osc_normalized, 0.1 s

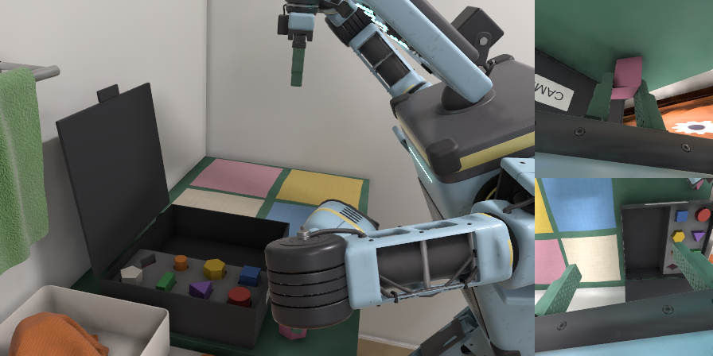R 406 -149 443, 0 0 -100, 0 100 0, 110. L 375 117 35, 43 18 -88, -38 92 0, 25. Base. Camera 423 823 629, 3 -92 -40, -100 -6 6

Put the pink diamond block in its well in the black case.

[0.000, 0.000, 0.000, 0.000, 0.000, 0.000, -1.00, 0.000, -0.001, 0.020, 0.000, 0.000, 0.000, 0.77, 0.000, 0.000, 0.000]
